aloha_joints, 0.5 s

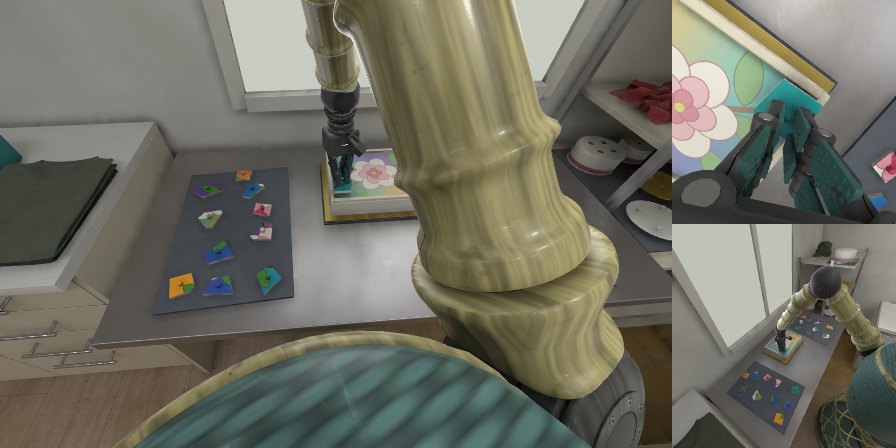R joints 143 -5 -22 117 30 -32 -32, 635 -373 908, 0 -1 -100, 15 99 -1, 11. Torso joints 586. Base. Head -32 50. Camera 116 -40 1430, 55 -34 -77, -52 -85 0
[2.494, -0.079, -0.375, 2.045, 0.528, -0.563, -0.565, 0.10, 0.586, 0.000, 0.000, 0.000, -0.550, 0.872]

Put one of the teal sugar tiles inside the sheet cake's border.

[2.475, -0.059, -0.363, 2.043, 0.533, -0.532, -0.572, 0.08, 0.586, 0.000, 0.000, 0.000, -0.549, 0.871]
